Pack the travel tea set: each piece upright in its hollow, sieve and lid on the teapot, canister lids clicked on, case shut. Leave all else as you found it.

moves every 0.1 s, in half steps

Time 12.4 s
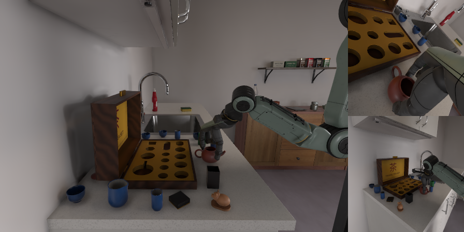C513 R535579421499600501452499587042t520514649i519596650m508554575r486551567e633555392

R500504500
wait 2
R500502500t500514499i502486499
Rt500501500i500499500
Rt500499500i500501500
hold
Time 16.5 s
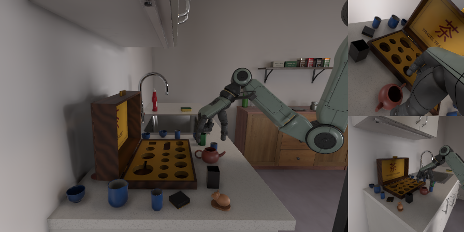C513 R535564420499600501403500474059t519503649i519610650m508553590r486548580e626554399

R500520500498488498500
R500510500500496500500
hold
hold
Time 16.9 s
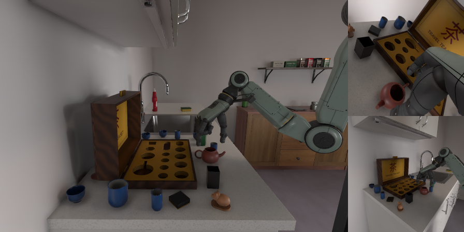C513 R535566421500600500405500469059t519503649i519610650m508553590r486548580e626554399

R500516500
R500536500500498500500
R500548500
R500550500
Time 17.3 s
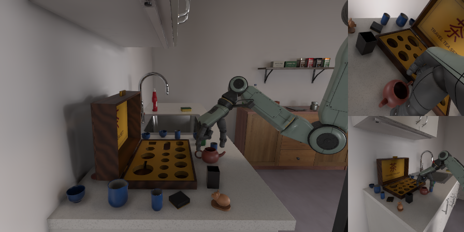C513 R535573421500600500405500468059t519503649i519610650m508553590r486548580e629555398

R500540500
R500526500
R500512500
R500504500
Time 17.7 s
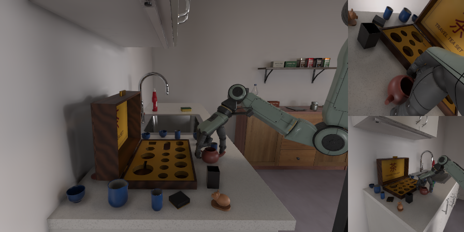C513 R535579421500600500405500468059t519503649i519610650m508553590r486548580e631555397

hold
Rt500501500i500498500
Rt500504500i500495500
Rt500508500i500491500
Rt500510500i500490500
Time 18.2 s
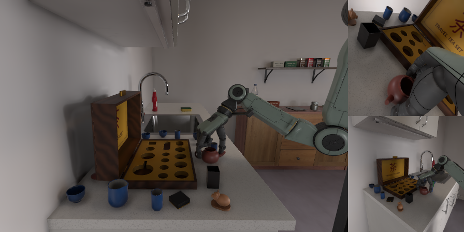C513 R535579421500600500405500469051t519508649i519603650m508553590r486548580e632555396

Rt500511500i500489500
Rt500510500i500495500
Rt500498500i500499500
Rt500507499i501490499m500500498r500500498
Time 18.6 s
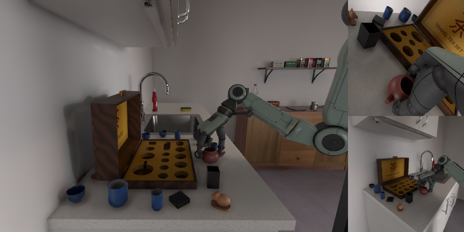C513 R535579421500600500405500469044t519512649i519599650m508553590r486548580e632555396

Rt501517498i503479498m500499496r500500496
Rt501526497i503474496
Rm500500496r500500496
Rt502528496i503473496m500500496r500500497
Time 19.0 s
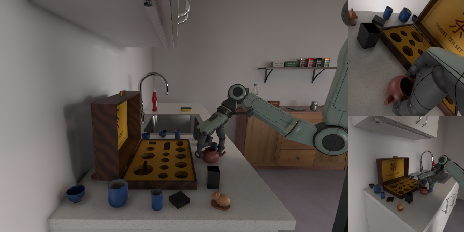C513 R535579421500600500405500469041t519514649i519596650m508552585r486548575e632555397

Rm500500496r500500497
Rm500500496r500501497
Ri503473495m500500496r500501497
R500498500
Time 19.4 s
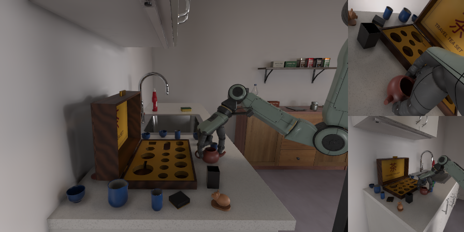C513 R535579421500600500405500469041t520514649i520596650m508552580r486549571e631555397

R500482500m500500497r500501497
R498460498500502500500
R485440493500508500500m500501498r500501497
R471432488500516500500
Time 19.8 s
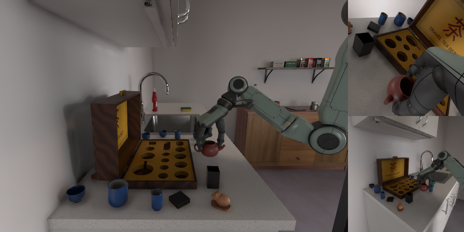C513 R533569420500600500404500473041t520514649i519595650m508553577r486550568e628555398

R454448482500526500500m500502498r500502499
R444474477498534500500
R440490475498538500500
R440494475500538500500
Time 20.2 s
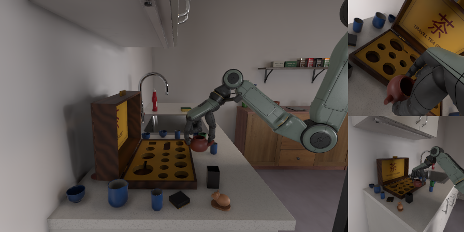C513 R520564415500600499400500499042t520514649i519595650m508554575r486552568e620553399

R440496475500538502500
R438496475500538502500
R439498473500538502500
R440496475500538502500
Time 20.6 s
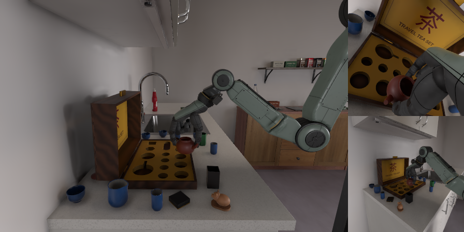C513 R507563409500600499404500528042t520514649i519595650m508554575r486552568e611551396

R440496475500536500500
R440496475500536500500
R440496475500538502500
R438494475500538502500
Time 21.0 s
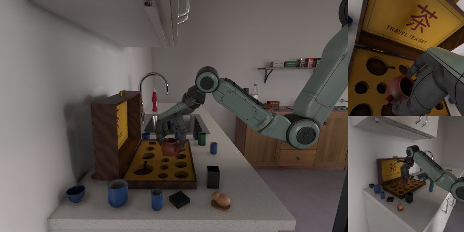C513 R493563404500600499416500554042t520514649i519595650m508554575r486552568e599547393

R438494475500536502500
R440494475500536500500
R440496475500538500500
R440498475500538502500
